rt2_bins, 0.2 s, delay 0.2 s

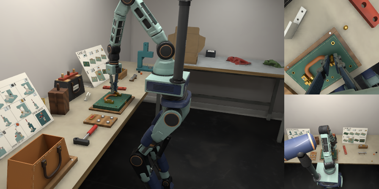R 372 -20 70, 0 0 -100, -34 -94 0, 17. Base. Camera -275 1439 638, 27 -90 -35, -95 -30 4

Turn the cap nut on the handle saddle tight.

0 128 128 128 128 128 128 196 128 128 128
